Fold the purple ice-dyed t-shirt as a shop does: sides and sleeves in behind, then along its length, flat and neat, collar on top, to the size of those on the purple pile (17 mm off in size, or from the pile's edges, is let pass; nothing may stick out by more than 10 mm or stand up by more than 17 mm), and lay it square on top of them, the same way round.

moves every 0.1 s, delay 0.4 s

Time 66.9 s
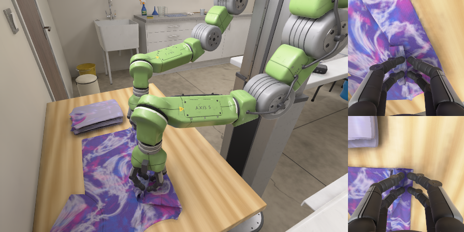C534 R470624412490599495589511544004t519490647i518510646m482510647r482490647e537544458 L486624342490599501598511483004t519510647i518490646m482490646r482510646e567560363

Rt500500499 Lm500499501
hold
hold
Lt500501499
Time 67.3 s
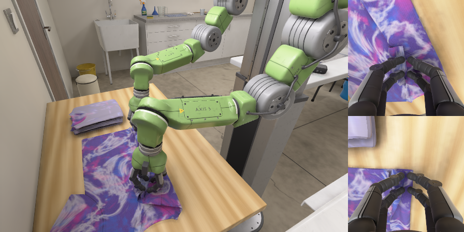C534 R470625412490599495589511544004t519490647i518510646m482510647r482490647e537544458 L486625342489599501598511483004t519510647i518490646m482490646r482510646e567560363

R500500500t499497500i500503500m500502500r500498500 Lt500503499i500497501m500496501r500503500
R499500500500500499500 L500501501500500499500
R498500499501500498500t499495500i500503500m500503500r500497500 L498501501500500498500t500504500i500496501m500494501r500503500
R497500499501500498500t500494501i500503500m500504500r500496500 L497501501500500497500t500504500i500494500m500492501r500504500
R497500498501500498500t500494501i500503500m500504500r500495500 L497501501t500505501i500494500m500491501r500504500
R497500499t501493501i500504500m500505500r500494500 L497501501500500498500t500506501i500492500m500489501r500506500
R498500499501500499500i500504500 L497500501t500506501i500492501m500489502r500506501
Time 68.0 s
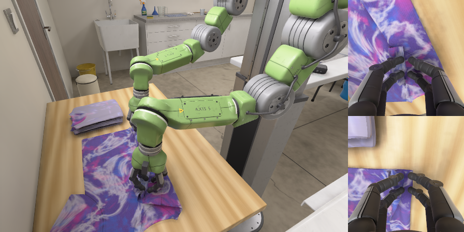C534 R470625412491599495589510544008t518488646i518512646m482511647r482489646e537544458 L486625342490599501598510483008t519512646i518488647m482490646r482512646e567560363

R498500499501500499500t500493500i500505500m500505500r500495500 L498500501500500498500t500508501i500491501m500488502r500508501
R498500498500500499500t500494500i500504500r500495500 L498501501t499507500i500492500m500489501r500508500
R498500499500500499500t500493500i500505500m500505500r500494500 L497501501500500499500t499508500i500492500m500488501r500509500
R497500499500500499500r500496500 L497501501r500508500
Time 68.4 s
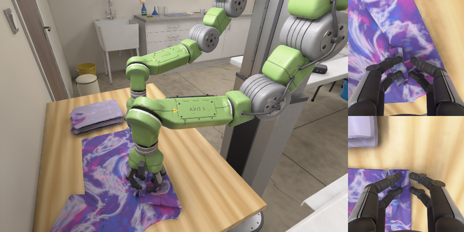C534 R468625411493600497589507544018t518481647i518516646m482516647r482484646e534544456 L485626343493600501598507483018t519517646i518483646m482484646r482516646e564560362

hold
Ri500498499m500498499r500501500 Lt501495499i500508498m500510498r500492499
Rt500507499i500489497m500489497r500510498 L501500500t501483495i500524492m500527491r500476492
Rt500515496i500479493m500479493r500520494 Lt501473490i500537484m500540483r500463484
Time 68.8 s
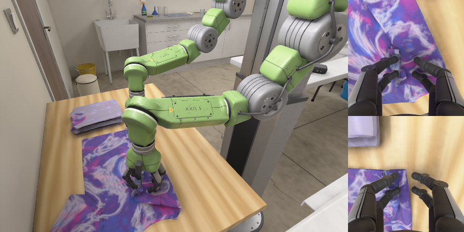C534 R467625411495600497589506544030t518475646i518521646m482521647r482478646e533545455 L484626343495600501598505483035t518525646i518474647m482473647r482523646e562560362

Rt500521493i500473488m500473488r500527488 Lt500475489i500534483m500535482r500467482
Rt500514495i500482493m500482493r500518493 Lt500488496i500515494m500518493r500484493
Rt500505500i500495500m500494499r500506499 Lt500495500i500507499m500511498r500490498
Rt500499502i500503504m500498501r500502501 Lt500499501i500502501m500506500r500495500
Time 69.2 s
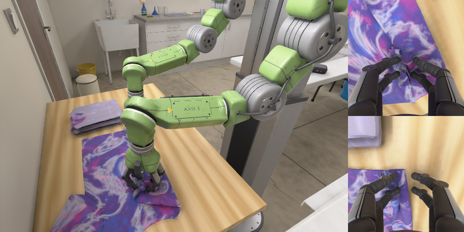C534 R467625411495600497589505544024t518476646i518517645m482517645r482482645e532545454 L483626343495600501598505483014t519516644i518486643m482485643r482512643e561560362

Rt500489504i500522507m500518505r500484505 Lt500500501i500500502m500503500r500497501
Rt500489503m500517504 Lt500500501i500498502m500502500r500498501
Lt500501501i500497502m500500501r500500501
Lt500501501i500496502m500499501r500501501
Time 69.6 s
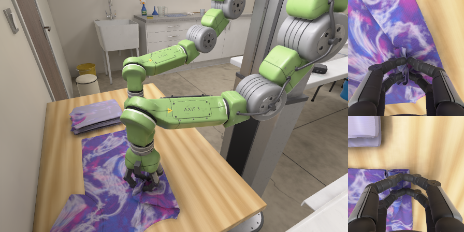C534 R467626411495600497589505544000t518489643i518501640m482505642r482493642e532545454 L483626343495600501598505483000t519510643i518494641m482491643r482508642e561560362

Rt500498500 Lt500502501i500496502m500499501
Ri500501500r500499500 Lm500499501r500502501
Li500497501m500498501r500502501
Lt500501501i500498501
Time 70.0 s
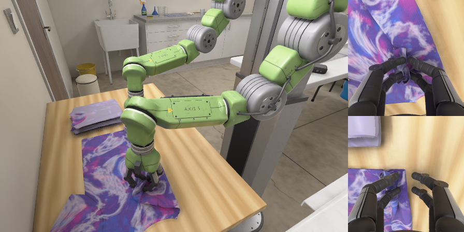C534 R467626411495600497589505544027t518478646i518521646m482521646r482479647e532545454 L483626343495600501598505483003t519511645i518492644m482490644r482508644e561560362

Li500498501r500502501
Rt500499501 Lt500501501i500498501
hold
Rt500500501
hold
Lm500499501
Rt500498500i500502500m500502500r500498500
R503499501500500499500 L500500501t500503501i500496501m500497501r500503501
R505499502501500499500t500498499i500501500 L499500501t500502500i500497501m500498500
R506500503501500499500t500497499i500502500m500503500r500497500 L498500501t500508500i500491501m500492500r500510501
R507500504501500499500m500502500 L498500501t500503500i500497501m500498500r500504501
R508499504t500497500i500504500m500504500r500496500 L498500501t500508500i500491500m500493500r500510500
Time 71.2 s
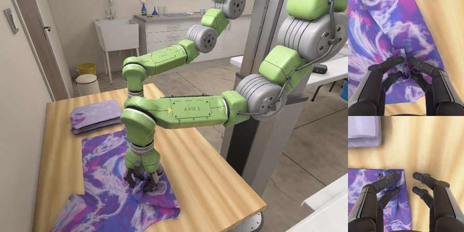C534 R467625411495600497589505544030t518477647i518523647m482522646r482478647e532545454 L483626343495600501598505483009t519513646i518488646m482487646r482511646e561560362

R508499504500500499500 L498500500500500501500i500494500m500498500r500506500
R508499504500500498500t500497500i500504500m500504500r500496500 L498500500t499511500i500488500m500492500r500513500
R508499504t500498500 L499500501t499507501i500492501m500497500r500509501
R508500503501500499500t500497500i500503500m500503500r500497500 L499500501t500511500i500487500m500492500r500513500
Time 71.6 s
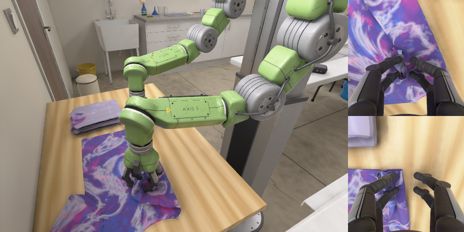C534 R469625412497600499590504544035t518474646i518525647m482525646r482475647e533544455 L482626343495600501598505483018t519517646i518483646m482482646r482517646e560560361

R508500503 L498500501t500509500i500494500m500495500r500510500
R507499503501500499500t500497500i500503500m500503500r500497500 L498500501t500514500i500493500m500490500r500515500
R507499503 L498500501t500510500i500499500m500494500
R507499503t500497500i500504500m500504500r500496500 L498500500500500499500t500513500i500494500m500491500r500515499
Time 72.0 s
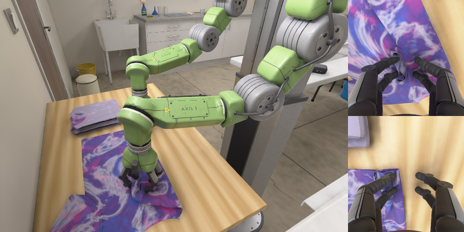C534 R472625413499600499590502544042t518471646i518529647m482529646r482471647e535544456 L481626343494600501598506483035t518526646i518474646m482477646r482525646e559560361

R506499503500500499500i500502500r500498500 L498500500
R504498502t500496500i500504500m500504500r500496500 L499498501t500511499i500492500m500491500r500513499
R502495500t500498500i500502500m500502500r500498500 L501495501t500508500i500494500m500493500r500510500
R501492500t500496500i500505500m500504500r500495500 L501492500t500505500i500494500m500494500r500508500
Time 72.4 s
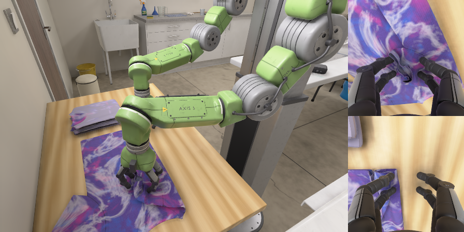C534 R475625415500600500590500544048t518468646i518532647m482532646r482468647e536543457 L480626344494600501598506483055t518538646i518467646m482469647r482537646e558560361

R500490500t500498500i500503500m500502500r500498500 L501490500t500498501i500494500m500494500r500498501
R500489500t500495500i500505500m500505500r500495500 L500488500t500495501r500494501
R501488501t500498500i500502500m500502500r500498500 L500487500t500497501i500495500m500495500r500495501
R501486501t500495500i500505500m500505500r500495500 L500486500r500497501
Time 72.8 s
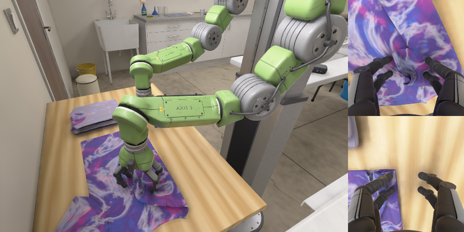C534 R476624415501600500590499545054t518464646i518535647m482535646r482465647e537543458 L479625344495600501598505483074t518550646i518460646m482460647r482550645e557559361

R501485500t500498500i500502500m500502500r500498500 L501486501t500501500i500497500m500496500r500500501
R501486500t500495500i500505500m500506500r500495500 L501486501t500502500i500497500r500502500
R501488500i500504500m500504500r500496500 L501487500
R501492501 L501492500r500501500
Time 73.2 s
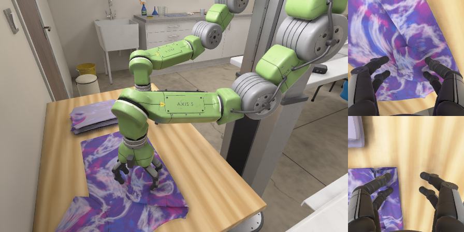C534 R476620415501600500590499545062t518461646i518539647m482539646r482461647e538541458 L479620343495600501598505483077t518547647i518455646m482455647r482548646e557558361

L501497500
hold
hold
hold
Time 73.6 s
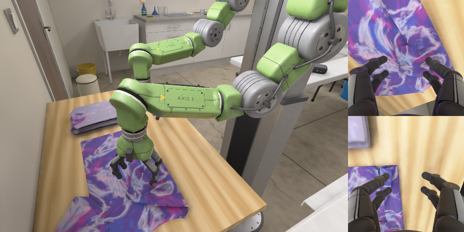C534 R476614415501600500590499544071t518456646i518543647m482543646r482457647e538540459 L479615344495600501598505483082t518549647i518451646m482451647r482549647e557557361

hold
R500500500t500505500i500495500m500495500r500505500 L499499499t500494500i500505500m500505500r500495500e498494500
R500500499500500501500t500511500i500489500m500489500r500510500 L497499497t500489500i500511500m500511500r500490500e496494499
R499501499t500512500i500488500m500488500r500512500e501503501 L494499496t500488500i500512500m500512500r500488500e494497498
R499502499499500501500t500512500i500488500m500488500r500512500e501509501 L495501496i500512500m500512500r500488500e496500499
R498501499499500501500t500512500i500488500m500488500r500512500 L494499496499499500500t500492500i500512500m500512500r500488500
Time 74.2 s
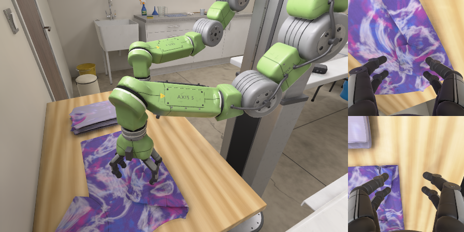C534 R476614415501600500590499545073t518455646i518545647m482544646r482456647e538539459 L479614343495600501598505483083t518549647i518451646m482451647r482549647e557557361

R499501499499500502500t500512500i500488500m500488500r500512500 L494500495t500489500i500512500m500512500r500488500
R499502499t500512500i500488500m500488500r500512500 L493500495t500488500i500512500m500512500r500488500
R499502499t500512500i500488500m500488500r500512500 L493500495t500487500i500512500m500512500r500488500
R498502499499500501500t500511500i500488500m500488500r500513500 L492500494t500496499i500506499m500506499r500494499
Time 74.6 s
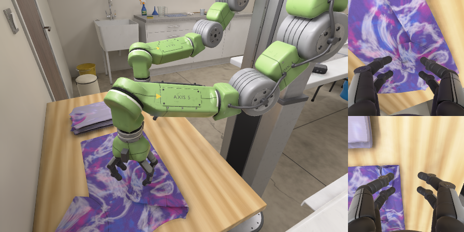C534 R475614415500600499590500544047t518469646i518532647m482532647r482468647e538540459 L477614342495600501598505483058t518537647i518463646m482464647r482537647e555555360

R498502499499500502500t500504499i500493498m500494498r500507498 L491500494500499500500t500487496i500518494m500519494r500481494
R498501499499500502500t500512495i500481492m500482492r500519492 L491499494t500497500i500503500m500502500r500497500
R499502499499500502500t500502500i500497500m500497500r500503500 L491499493t500491498i500510497m500511497r500489497
R498502499t500508497i500489496m500489496r500512496 L491500493500500499500t500503502i500495503m500494503r500505503
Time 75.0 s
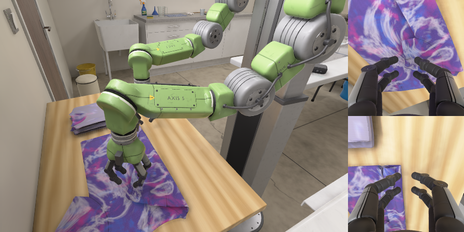C534 R475615414498600499590502544018t518484647i518518647m482518647r482482647e538541459 L474615339496600500599504484030t518523647i518477647m482478647r482523647e551555359

R498502499499500502500t500496502i500505503m500505503r500495503 L491500493500499499500t500502501i500496502r500504502
R498502499499500502500t500501500i500498500m500498500r500502500 L490499493
R498503499499500502500t500503499i500496499m500496499r500505498 L490500492
R497502498t500501500i500499500m500499500r500502500 L490500492
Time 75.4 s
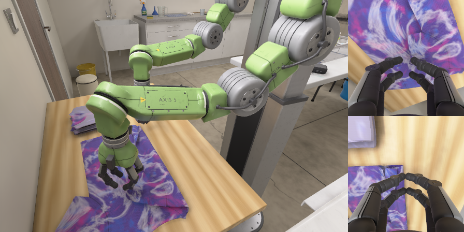C534 R473616414496600497589505544000t518492645i518507644m482508644r482493644e539542459 L469615336496600500599504485013t518516645i518486644m482487644r482513644e547554358

R498502499500500502500t500498502i500504502m500503502r500496502 L489500493500499500500
R498502499499500502500r500496502 L489499493
R498502499499500502500t500498501 L490500492
R498502498499500502500 L490500492
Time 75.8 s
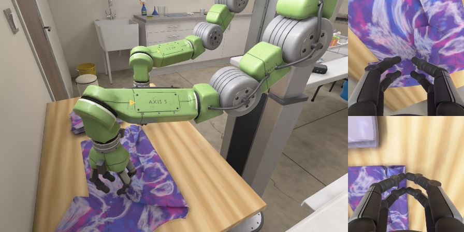C534 R472617413493600496589508544000t518493645i518506645m482507645r482494645e539543459 L465615333497600501599503486021t518519647i518482646m482482647r482518647e541553356

R498502498 L489500492499499500500
R498502499499500502500 L489499492
R499502499 L489499492
R499502499499500502500 L490500493500500499500
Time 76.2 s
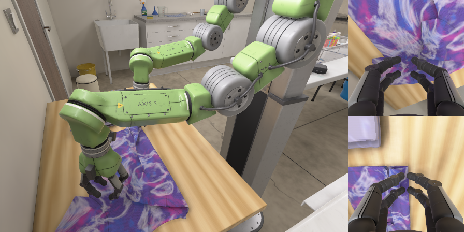C534 R471619412491599495589510544004t518490647i518510647m482510647r482490647e539543459 L460616330497600501599503487021t518519647i518482647m482482647r482518647e536551353

R498501499 L490500493500499499500
R498502500 L490500493
R499502500499500501500 L490500492
R499502499 L490499492
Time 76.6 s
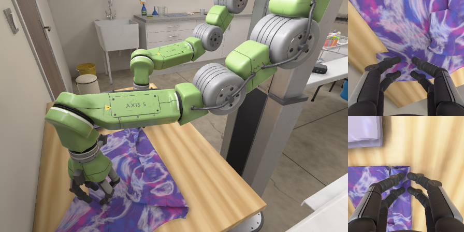C534 R470620411489599494589513544004t518490647i518510647m482510647r482490647e539544459 L456616326498600500599502488021t518519647i518482647m482481647r482518647e531549351

R499501499500500502500 L490499493500499500500
L491500494
R500501500499500501500 L491500493
R500502500 L491500493
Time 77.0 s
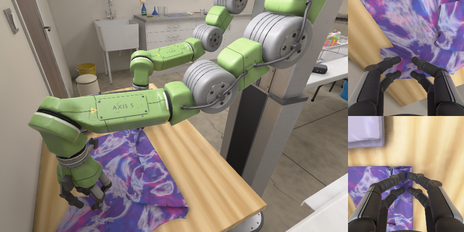C534 R468620411487599493589515544004t518490647i518510647m482510647r482490647e539545459 L451616323499600500599501489021t518519647i518482647m482481647r482518647e525546349

R500502500 L491499494499499500500
R501503500 L492499495
R501504500 L493499495
R501505501 L493499494500500500500
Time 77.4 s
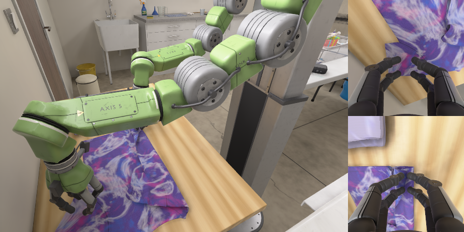C534 R468621411486599493588516544004t518490647i518510647m482510647r482490647e539545459 L447616320499600500599501489021t518519647i518482647m482481647r482518647e520544346

R501505501 L493499495
R501504500 L493500496
R501504500 L495500496500499500500
R501504500 L495499496
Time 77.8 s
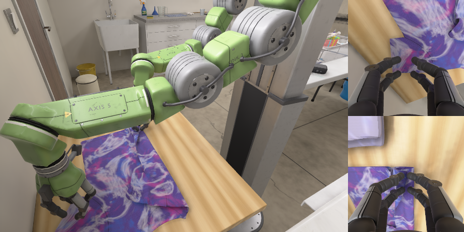C534 R468623410486599492588516544004t518490647i518510647m482510647r482490647e539546459 L443616317500600500600500490021t518519647i518482647m482481647r482518647e515541344

R501503501 L496499496
L498499498
hold
hold
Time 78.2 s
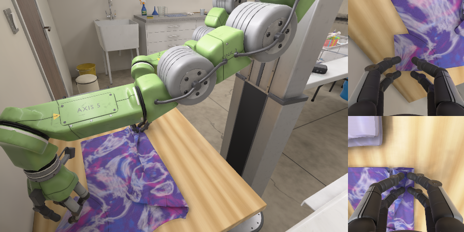C534 R468625410486599492588516544004t518490647i518510647m482510647r482490647e538546459 L440617315500600500600500491021t518519647i518482647m482481647r482518647e511537342

hold
Rr500499500
hold
R500500500t500498500i500503500m500503500r500497500
R499500499501500499500t500497500r500496500
R498500499501500498500t500494500i500505500m500505500r500494500
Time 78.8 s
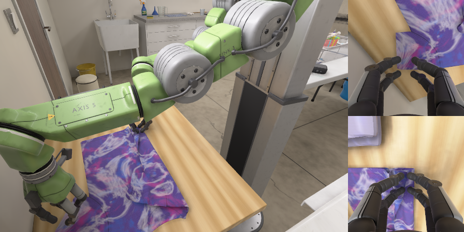C534 R468625411486599492588516544004t518490647i518510647m482510647r482490647e538546459 L439617314500600500600500491021t518519647i518482647m482481647r482518647e510536341

R497499499501500497500t500494500r500494500
R497500499501500497500t500493500i500505500m500505500r500492500
R497500499502500498500t500494500r500493500
R498500499501500498500t500493500i500505500m500505500r500493500
R498499499501500498500
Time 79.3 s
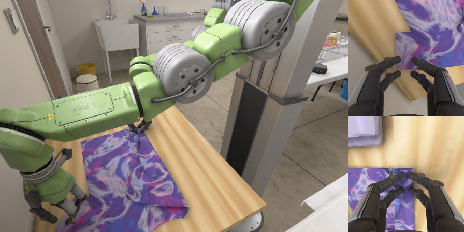C534 R467625410488599493589514544011t518486646i518513647m482513647r482486646e537547458 L439617314500600500600500491021t518519647i518482647m482481647r482518647e510536341

R498499499t500494500i500505500m500505500r500494500
R498499499501500499500m500504500r500495500
R498500499t500494500i500505500m500505500r500495500
R498500499500500499500m500504500r500499500
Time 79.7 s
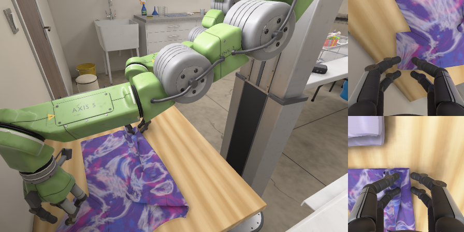C534 R466626410491599495589510544024t518478646i518518647m482518647r482479646e534546456 L439617314500600500600500491021t518519647i518482647m482481647r482518647e510536341

R498500499500500499500t500497500i500505500m500505500r500498500
R498499499500500499500m500504500r500498501
R498500500501500499500t500497501i500505500m500505500r500495501
R498500500i500504500m500504500r500494501
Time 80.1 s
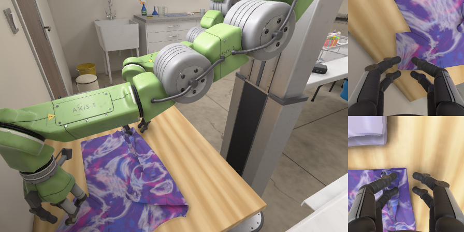C534 R465626409492600496589508544035t518472646i518523647m482523647r482474646e532546455 L439617314500600500600500491021t518519647i518482647m482481647r482518647e510536341

R498499499t500495500i500505500m500505500r500492500
R498499499500500499500t500496500i500504500r500493500
R499500499t500494500i500505500m500505500r500491500
R499501500501500498500t500495500
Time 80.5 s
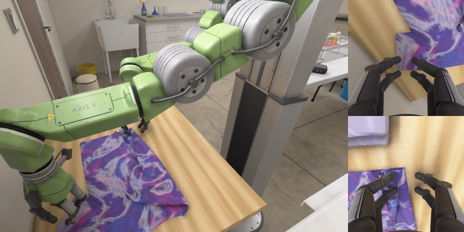C534 R464626409494600497589507544042t518470647i518528647m482528647r482472647e530546453 L439617314500600500600500491021t518519647i518482647m482481647r482518647e510536341

R499500499501500498500t500493500i500505500m500505500r500492500
R498500499501500497500i500504500m500504500
R499501500501500497500t500494500i500506500m500506500r500492500
R498501500501500498500i500504500m500504500
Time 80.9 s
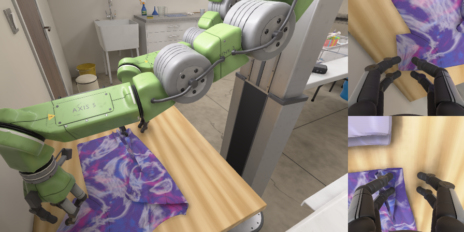C534 R463626408495600497589505544052t518464647i518533647m482533647r482464647e529546452 L439617314500600500600500491021t518519647i518482647m482481647r482518647e510536341

R499501500501500498500t500494499i500505500m500505500r500492499
R499501499501500498500i500504500m500504500
R499502499501500498500t500494500i500505500m500505500r500492500
R499502500i500504500m500504500
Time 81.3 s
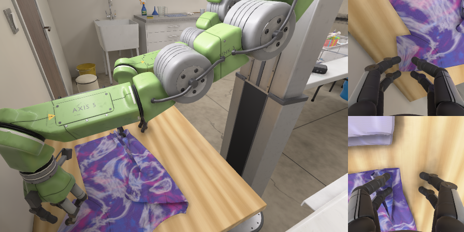C534 R462626408499600499590501545064t518458647i518538647m482538647r482458647e526546451 L439617314500600500600500491021t518519647i518482647m482481647r482518647e510536341

R499501500t500494500i500505500m500505500r500493500
Ri500504500m500504500
R499502500t500494500i500505500m500505500r500493500
R499502500i500504500m500504500
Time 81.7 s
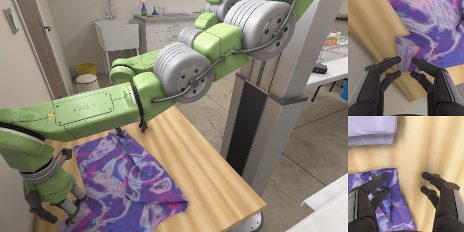C534 R461626407501600500590499545074t518453646i518543647m482543647r482453646e524546449 L439617314500600500600500491021t518519647i518482647m482481647r482518647e510536341

R500500500t500495500i500505500m500505500r500493500
R501498501t500497500r500495500
R501495501t500496500i500504500m500504500r500494500
R501492500i500503500m500503500
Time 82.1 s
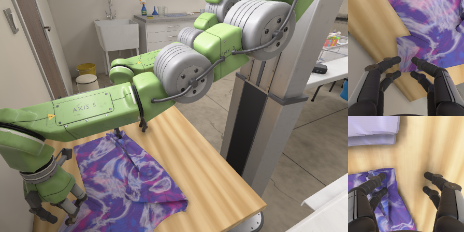C534 R461626407501600500590499545085t518447646i518548647m482548647r482448646e523546449 L439617314500600500600500491021t518519647i518482647m482481647r482518647e510536341

R501489500i500504500m500504500
R501487500t500501501r500502501
R501486501t500500501i500504500m500504500r500501501
R500486501
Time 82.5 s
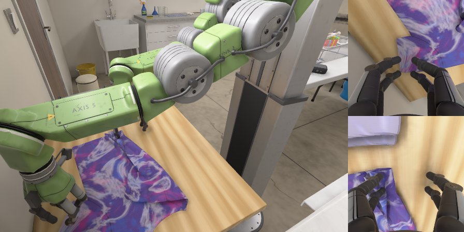C534 R461624407501600500590499545093t518443646i518552647m482552647r482442646e523546449 L439617314500600500600500491021t518519647i518482647m482481647r482518647e510536341

R501489501
hold
R501498500
hold
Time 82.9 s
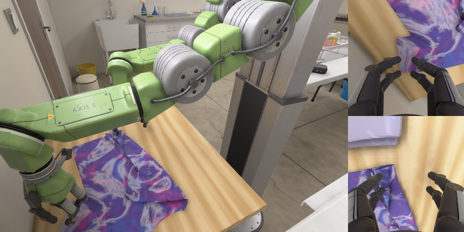C534 R461619407501600500590499545098t518442647i518556647m482556647r482442647e524544449 L439617314500600500600500491021t518519647i518482647m482481647r482518647e510536341

hold
R502500501t500495500i500506500m500506500r500495500
R503501501t500489500i500512500m500512500r500490500
R504502502t500488500i500516499m500516499r500485499
R505502502
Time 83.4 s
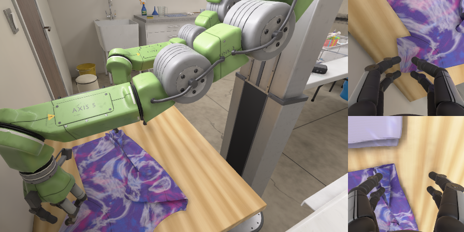C534 R461617407501600500589499545099t518442647i518557647m482557647r482441647e524543449 L439617314500600500600500491021t518519647i518482647m482481647r482518647e510536341

R506503503t500494500i500506500m500506500
R506503503500500499500r500499500
R505503503
R505503502
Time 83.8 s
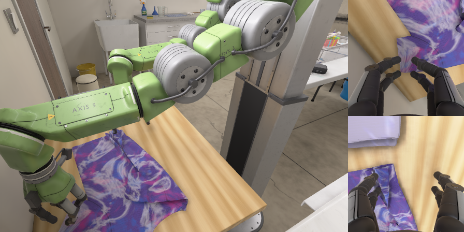C534 R461618407501600500590499545124t518430647i518571647m482571647r482429647e524543449 L439617314500600500600500491021t518519647i518482647m482481647r482518647e510536341

R506503502501500500500
R506503502
R505502503
R505502503500500499500
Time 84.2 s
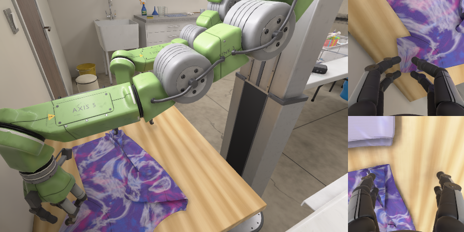C534 R463619408502600500590498545126t518426647i518574647m482574647r482426646e525544450 L439617314500600500600500491021t518519647i518482647m482481647r482518647e510536341

R504501502
R503502501
R502502501
R501503501
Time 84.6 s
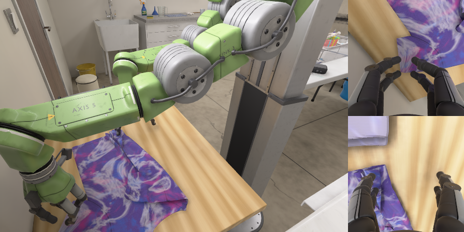C534 R465620409502600501589497545126t518426647i518574647m482574647r482426646e527544451 L439617314500600500600500491021t518519647i518482647m482481647r482518647e510536341

R501504501
R501505500
R501505500
R501505500
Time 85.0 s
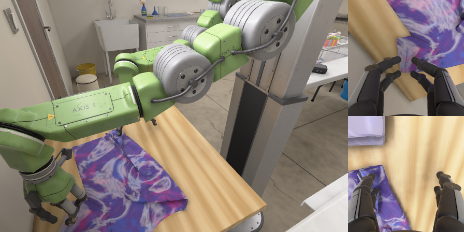C534 R466621410503600501589496545126t518426647i518574647m482574647r482426646e527544451 L439617314500600500600500491021t518519647i518482647m482481647r482518647e510536341

R501504501
R501503501
R503502501
R504501502
